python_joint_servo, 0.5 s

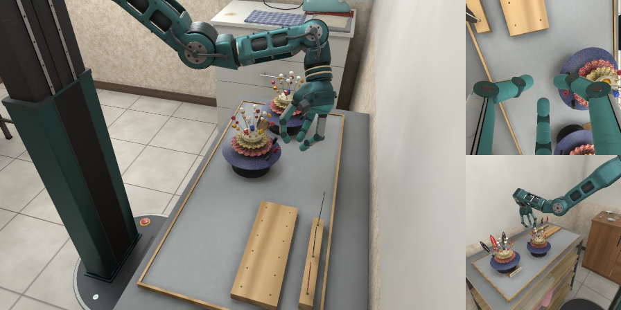R joints -12 40 63 -38 -90 -136, 581 22 169, -21 -18 -96, -74 67 4, 32, tips 0 -24 153, 21 12 152, -21 12 153. Torso joints 792. Base. Camera 638 -674 675, -24 74 -63, 95 30 -1
arm.servo_j([-0.218, 0.704, 1.096, -0.671, -1.566, -2.376])
arm.gripper.move(0.032)
arm.move_thumb(0.000, -0.024, 0.153)
arm.move_index(0.021, 0.012, 0.152)
arm.move_middle(-0.021, 0.012, 0.153)
torso.move(0.792)
base.move(0.000, 0.000, 0.000)

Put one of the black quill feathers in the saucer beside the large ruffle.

arm.servo_j([-0.075, 0.714, 0.992, -0.669, -1.413, -2.101])
arm.move_index(0.021, 0.013, 0.152)
